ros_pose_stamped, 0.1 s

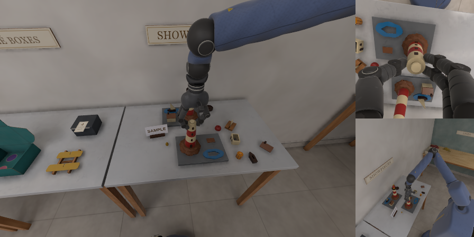R 583 -43 198, -1 0 -100, -20 98 0, 31, tips 0 -27 176, 15 27 178, -15 25 178. Base. Camera 138 0 651, 72 4 -69, 5 -100 0
pose: {position: {x: 0.5834, y: -0.0435, z: 0.1984}, orientation: {x: 0.099, y: -0.995, z: 0.001, w: 0.006}}
gripper: {position: 0.0307}
thumb: {thumb_x: 0.0000, thumb_y: -0.0269, thumb_z: 0.1764}
index: {index_x: 0.0152, index_y: 0.0272, index_z: 0.1780}
middle: {middle_x: -0.0152, middle_y: 0.0254, middle_z: 0.1777}
base: {forward: 0.0000, left: 0.0000, turn_left: 0.000}

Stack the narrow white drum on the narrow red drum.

pose: {position: {x: 0.5834, y: -0.0437, z: 0.1967}, orientation: {x: 0.098, y: -0.995, z: 0.001, w: 0.006}}
gripper: {position: 0.0161}
thumb: {thumb_x: 0.0000, thumb_y: -0.0254, thumb_z: 0.1764}
index: {index_x: 0.0152, index_y: 0.0247, index_z: 0.1775}
middle: {middle_x: -0.0152, middle_y: 0.0234, middle_z: 0.1772}
